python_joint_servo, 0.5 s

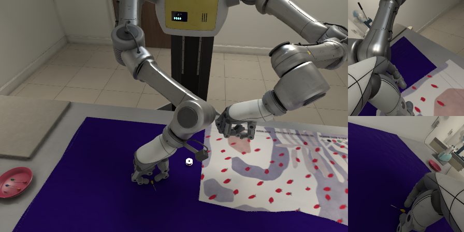R joints 77 7 -79 49 47 -99 124, 776 -38 6, 3 -5 -100, 41 -91 5, 6, tips 17 34 123, 18 66 123, 7 47 81, -11 43 71. L joints 56 52 -43 95 103 -74 -46, 647 181 85, 0 -5 -100, 4 100 -5, 17, tips 16 -27 122, 18 -74 123, 7 -47 80, -11 -44 71. Torso joints 614. Camera 1119 78 569, -74 -11 -67, -14 99 0
right.servo_j([1.337, 0.123, -1.380, 0.853, 0.818, -1.723, 2.158])
right.gripper.move(0.006)
right.move_thumb(0.017, 0.034, 0.123)
right.move_index(0.018, 0.066, 0.123)
right.move_middle(0.007, 0.047, 0.081)
right.move_ring(-0.011, 0.043, 0.071)
left.servo_j([0.970, 0.905, -0.753, 1.660, 1.797, -1.297, -0.810])
left.gripper.move(0.017)
left.move_thumb(0.016, -0.027, 0.122)
left.move_index(0.018, -0.074, 0.123)
left.move_middle(0.007, -0.047, 0.080)
left.move_ring(-0.011, -0.044, 0.071)
torso.move(0.614)

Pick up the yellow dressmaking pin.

right.gripper.move(0.000)
right.move_thumb(0.018, 0.043, 0.123)
right.move_index(0.019, 0.059, 0.124)
right.move_ring(-0.011, 0.044, 0.071)
left.move_middle(0.007, -0.048, 0.080)
left.move_ring(-0.011, -0.043, 0.071)
